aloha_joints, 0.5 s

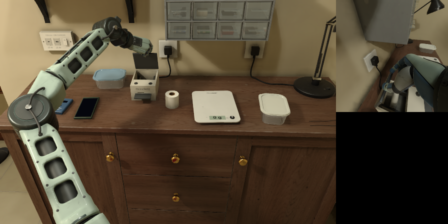R joints 90 -69 83 66 49 56 85, 827 559 178, 47 46 -75, 70 -71 0, 20, tips 13 17 104, 13 61 105, 6 37 56, -8 35 50, -18 34 45. Camera 164 -359 658, 53 62 -58, 75 -66 -2
[1.563, -1.199, 1.443, 1.157, 0.857, 0.985, 1.480, 0.24, 0.013, 0.017, 0.104, 0.013, 0.061, 0.105, 0.006, 0.037, 0.056, -0.008, 0.035, 0.050, -0.018, 0.034, 0.045]

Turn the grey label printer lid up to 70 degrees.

[1.569, -1.200, 1.445, 1.148, 0.859, 0.985, 1.482, 0.30, 0.013, 0.013, 0.105, 0.012, 0.064, 0.105, 0.006, 0.037, 0.055, -0.008, 0.035, 0.049, -0.018, 0.034, 0.045]
